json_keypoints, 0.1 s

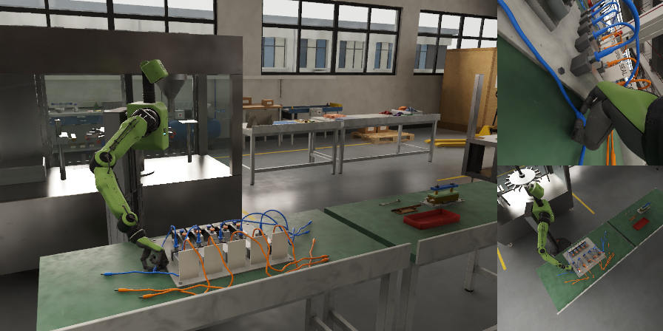R 270 -668 849, 10 -45 -89, 99 17 3, 5, tips 19 33 106, 18 62 108, 7 45 63, -10 43 56. Base. Camera 754 -2031 1629, -9 97 -24, 100 9 1
{"arm": {"points": [257.5, -614.3, 956.0, 257.0, -670.1, 849.1, 282.0, -665.9, 849.7], "thumb": [18.6, 33.3, 105.9], "index": [17.8, 62.0, 107.9], "middle": [6.7, 45.1, 62.8], "ring": [-10.3, 42.7, 55.6]}, "base": [0.0, 0.0, 0.000]}

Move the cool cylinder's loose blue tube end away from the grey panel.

{"arm": {"points": [257.3, -614.2, 955.9, 255.3, -670.4, 849.0, 283.6, -665.6, 849.8], "thumb": [19.6, 30.3, 105.9], "index": [17.2, 63.7, 108.0], "middle": [6.7, 45.2, 62.8], "ring": [-10.3, 42.7, 55.5]}}
